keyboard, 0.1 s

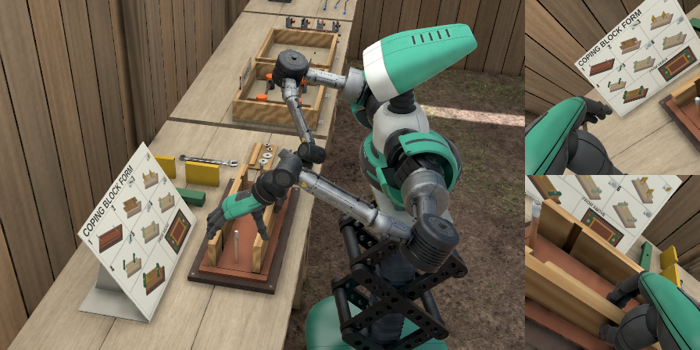R 50 1050 1368, -1 100 -4, -98 0 20, 17, tips 16 30 124, 25 62 125, 7 62 125, -10 43 56, -22 41 51. L -31 867 1039, 0 100 0, 98 0 -20, 96, tips 15 12 123, 21 -106 124, 4 -106 125, -13 -107 122, -28 -104 102. Base. Camera 1148, 1 56 83, 100 -3 0

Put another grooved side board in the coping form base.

R> a1 f2 s1 x15
